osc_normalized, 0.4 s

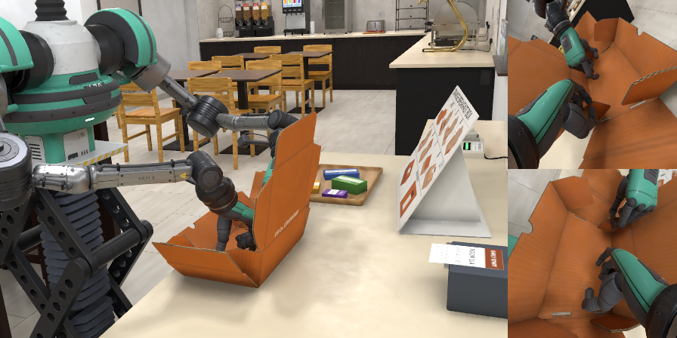R 460 -51 18, -4 -12 -99, 31 94 -12, 34, tips 16 18 106, 14 89 112, 6 44 75, -10 40 66, -21 39 60. L 488 108 49, 16 -7 -98, -13 99 -9, 0, tips 18 -41 105, 19 -56 108, 6 -45 63, -10 -43 56, -22 -42 51. Base. Camera 942 -921 495, -43 86 -28, 90 43 -5

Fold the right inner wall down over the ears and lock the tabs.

[0.007, -0.319, 0.459, 0.099, -0.122, -0.729, 0.43, 0.000, 0.000, 0.000, 0.013, -0.090, -0.027, 0.000, 0.000, 0.000, 0.000, 0.000, 0.000, 0.000, 0.000, 0.000, -0.001, 0.002, 0.000, 0.000, 0.000, 0.000, 1.00, 0.000, 0.000, 0.000, 0.000, 0.005, -0.010, 0.000, 0.000, 0.000, 0.000, 0.000, 0.000, 0.000, 0.000, 0.000, 0.000, 0.000, 0.000]
